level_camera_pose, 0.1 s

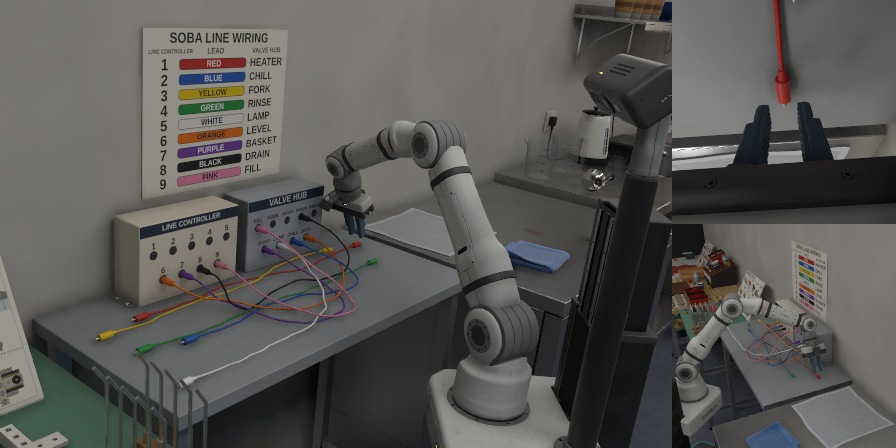R 112 633 1858, 25 91 32, -78 0 63, 23. Base. Camera 681, 3 32 95, 100 -9 0
R528658715525591532422500563023 B500500500

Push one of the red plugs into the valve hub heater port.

R528659715526591532424499565023
